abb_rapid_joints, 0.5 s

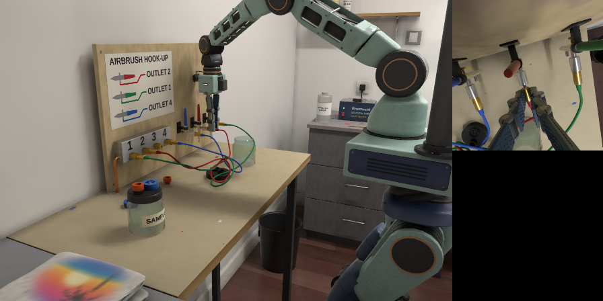R joints -4 53 -20 67 17 63 -25, 648 -75 113, -1 0 -100, 14 -99 0, 11. Torso joints 378. Base. Camera -136 971 407, 55 -79 -29, -82 -57 0
MoveAbsJ [-4.0,52.8,-19.9,67.4,17.3,63.1,-24.8], vmax, fine, tool0;
g_MoveTo 11.2;
Set_torso [377.9];
Set_base [0.0,0.0,0.0];

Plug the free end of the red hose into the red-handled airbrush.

MoveAbsJ [-3.4,55.7,-19.6,61.7,17.4,65.5,-23.7], vmax, fine, tool0;
g_MoveTo 0.0;
